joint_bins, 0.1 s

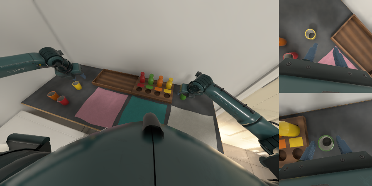R joints 35 44 -47 106 35 -83 51, 509 -250 48, 42 -6 -90, -12 -99 1, 64. L joints 98 75 -110 104 -113 61 -122, 501 427 136, 41 14 -90, 34 -94 1, 49. Torso joints 505. Base. Head 6 52. Camera 104 8 531, 62 6 -78, 10 -99 0

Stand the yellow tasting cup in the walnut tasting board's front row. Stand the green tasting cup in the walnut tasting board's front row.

128 128 128 128 128 128 128 149 126 129 129 119 131 126 123 114 128 128 128 128 128 128
